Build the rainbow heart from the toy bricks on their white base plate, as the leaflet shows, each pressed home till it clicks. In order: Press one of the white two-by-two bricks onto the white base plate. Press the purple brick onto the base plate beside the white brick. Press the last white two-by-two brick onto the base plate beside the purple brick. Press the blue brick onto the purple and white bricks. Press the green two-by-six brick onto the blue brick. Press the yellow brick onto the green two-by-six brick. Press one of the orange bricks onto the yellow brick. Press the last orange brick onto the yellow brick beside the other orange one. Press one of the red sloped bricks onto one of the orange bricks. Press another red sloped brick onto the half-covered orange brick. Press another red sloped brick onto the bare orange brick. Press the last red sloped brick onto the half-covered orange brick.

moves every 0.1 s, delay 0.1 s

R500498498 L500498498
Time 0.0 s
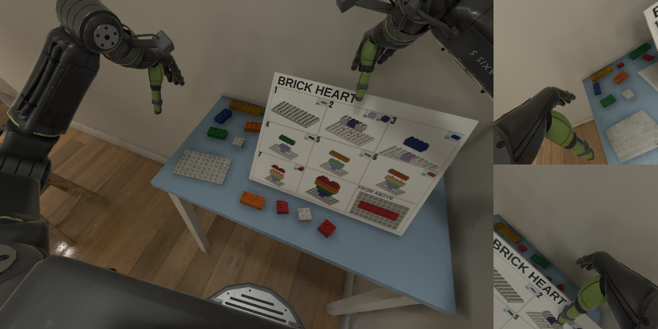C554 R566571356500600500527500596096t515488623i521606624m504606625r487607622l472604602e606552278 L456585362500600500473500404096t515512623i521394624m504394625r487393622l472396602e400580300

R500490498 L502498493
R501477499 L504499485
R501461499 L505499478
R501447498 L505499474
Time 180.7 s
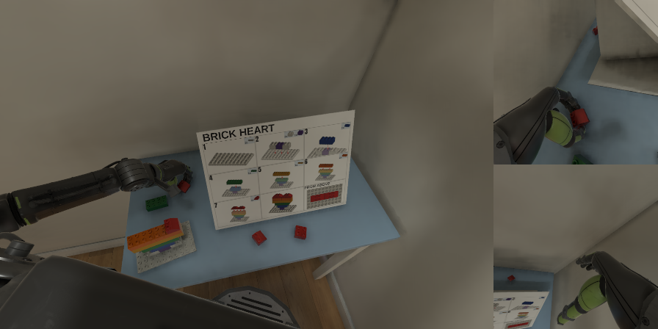C554 R567526355500600500527500596096t515488623i521606624m504606625r487607622l472604602e593524281 L449660341500600500455500411035t516476624i523426625m506426625r490460565l478461559e383584274

hold
Lt500494500i500507500m500505500
hold
L500500499i500508500m500505500
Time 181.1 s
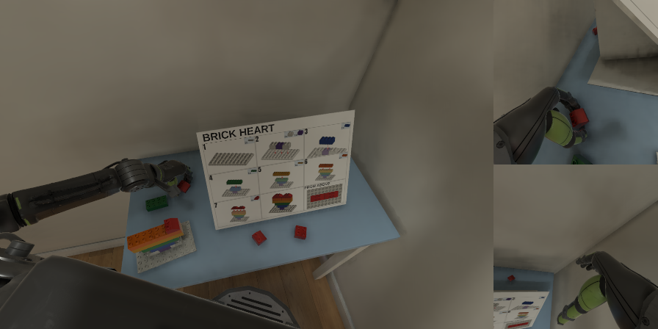C554 R567526355500600500527500596096t515488623i521606624m504606625r487607622l472604602e593524281 L449660341500600500455500411036t515479625i523428626m506427626r490460566l478461559e383584274

Lt500495500i500508500m500505500
Lt499495500i500508499m500505500
Lt500499500i500503499m500506500
Lt500494498i500505498m500502499
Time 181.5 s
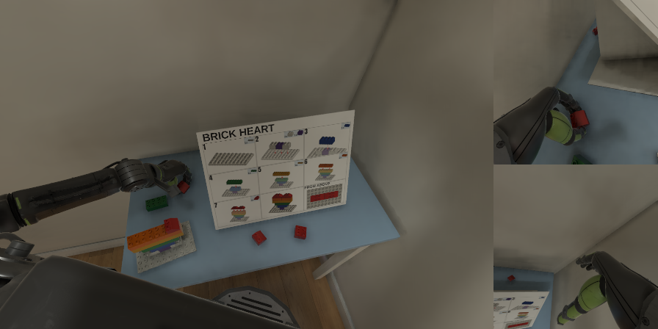C554 R567526355500600500527500596096t515488623i521606624m504606625r487607622l472604602e593524282 L449660341500600500455500411028t515476625i524433626m506432626r490460566l478461559e383584274

Lt501488497i499507498m500503498r500500498l501499498
L500498499t501483496i499509498m500505497r500500497
L501485499500501500500l501500497
L501470499500505500500t501485496r500500497l500500498
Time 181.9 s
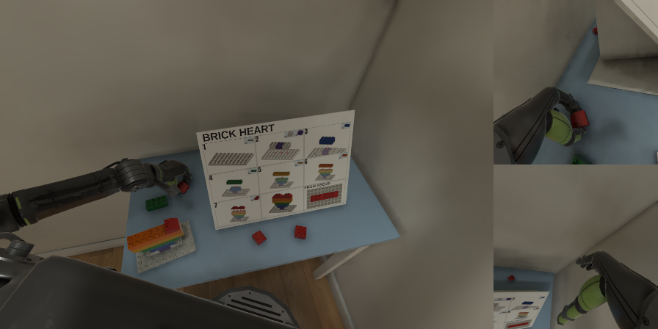C554 R567526355500600500527500596096t515488623i521606624m504606625r487607622l472604602e593524282 L449659341500600500455500411027t515475625i524434626m507432625r490460564l479460558e383582274

L501460499501515500500r500500497l500500498
L501457498500526500500r500500497l500500498
L501460498500530501500
L501463498500531500500t502486496r500500497l500499498
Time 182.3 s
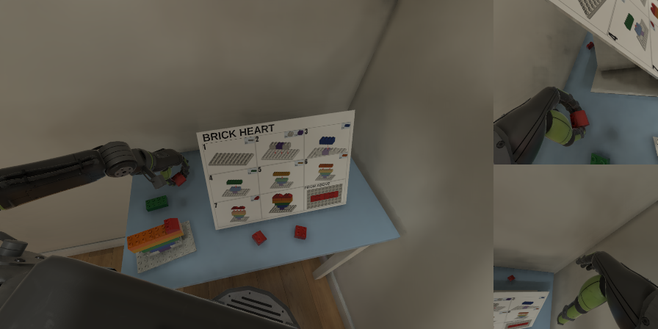C554 R567526355500600500527500596096t515488623i521606624m504606625r487607622l472604602e593524281 L449643341499600500432499427027t515475624i524434626m507432625r490460560l479460555e379568276

L501466495499533499500
L501467491500534499500r500499497l500499498
L502471485500534499500
L501476480500533500500
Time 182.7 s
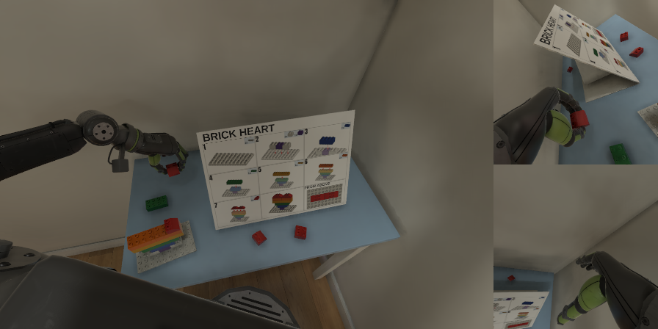C554 R567526355500600500527500596096t515488623i521606624m504606625r487607622l472604602e593524281 L449629338500600500405500467027t515475624i524434626m507432625r491459558l479459553e378564277

L501482476500533500500t503486497r499499499l500499499
L500487473499534500500
L500493470499534500500
L501496470499533500500r500498499l500500499
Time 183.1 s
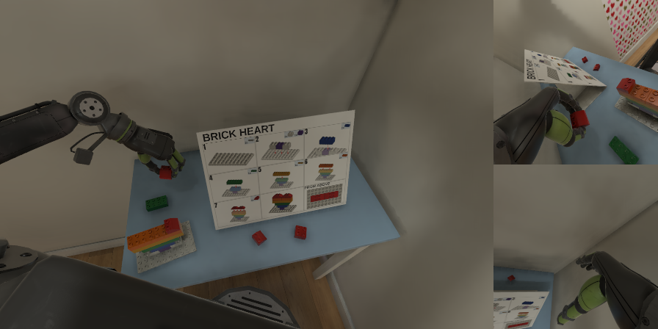C554 R567526355500600500527500596096t515488623i521606624m504606625r487607622l472604602e593524281 L449622328500600500401500517027t516475624i524434626m507432625r490459556l478458552e379564278

L501498469499533500500
L500499468500533501500
L500500466500533501500
L501500464499534500500
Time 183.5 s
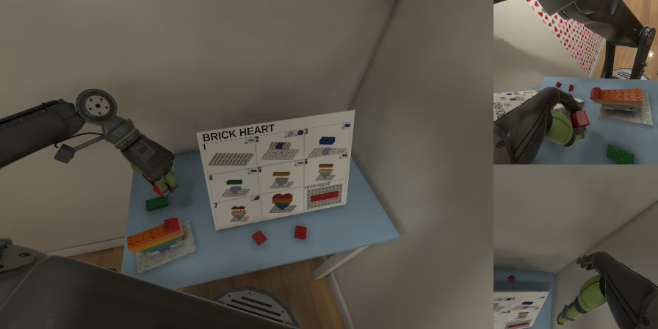C554 R567526355500600500527500596096t515488623i521606624m504606625r487607622l472604602e593524281 L449621314500600501422499562027t516475624i524434626m507432625r490457556l478458551e380567280

L500502462499532500500
L500505461500530501500
L500509468500522501500
L500511479499512500500
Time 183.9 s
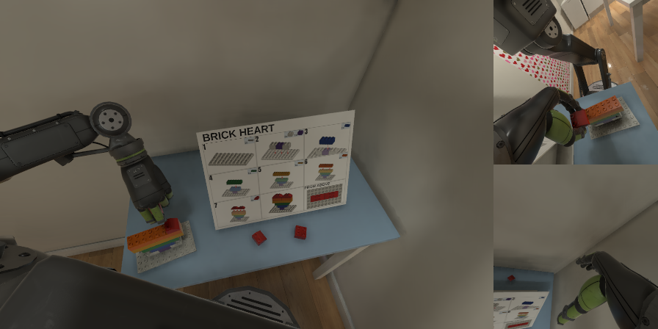C554 R567526355500600500527500596096t515488623i521606624m504606625r487607622l472604602e593524281 L448623299500600501458499591027t516475624i524434626m507432625r490457556l478458551e381570280

L500509489499505500500
L501503496
hold
hold
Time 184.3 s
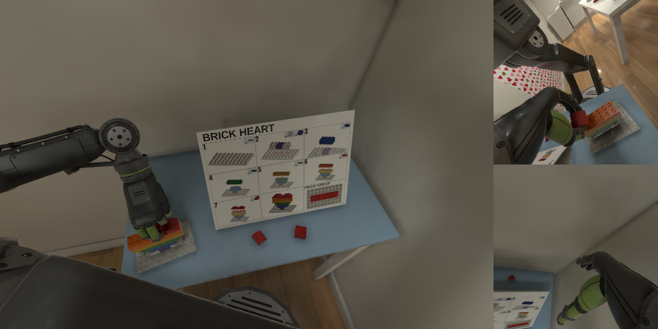C554 R567526355500600500527500596096t515488623i521606624m504606625r487607622l472604602e593524281 L448627295500600500465500594027t516475624i524434626m507432625r490457556l478458551e381570280

hold
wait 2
L501506500498497501500
L501512501497495502500
L501513500498496501500
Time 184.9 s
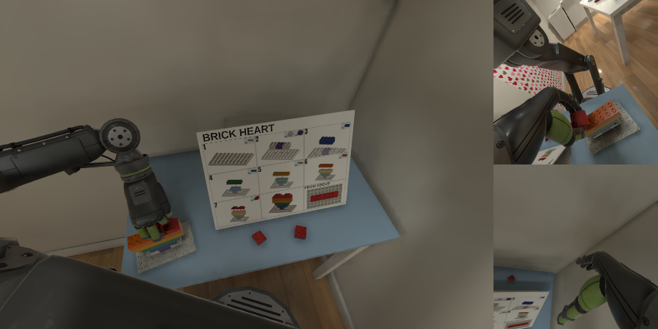C554 R567526355500600500527500596096t515488623i521606624m504606625r487607622l472604602e593524282 L448629295499600498462502593027t516475624i524434626m507432625r490457556l478458551e382572281

L502510499
L501505499500500500500
hold
hold
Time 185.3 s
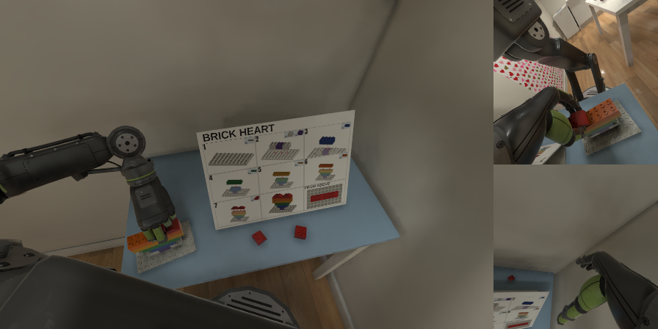C554 R567526355500600500527500596096t515488623i521606624m504606625r487607622l472604602e593524281 L448632295499600496460503592027t516475624i524434626m507432625r490457556l478458551e383574280

L501499498
hold
hold
hold
L501500499499501500500
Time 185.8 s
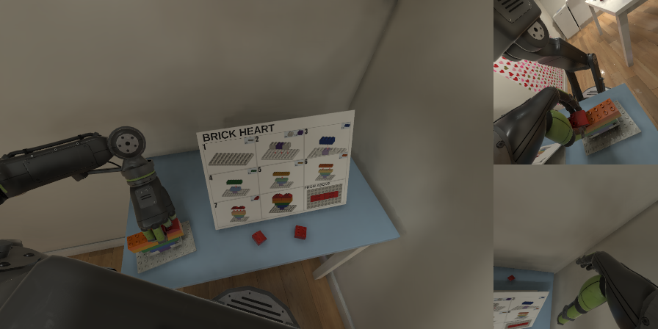C554 R567526355500600500527500596096t515488623i521606624m504606625r487607622l472604602e593524281 L448632295499600496460503592027t516475624i524434626m507432625r490457556l478458551e382574280

L502501499
L502501499
L501501499500501500500
L501501498
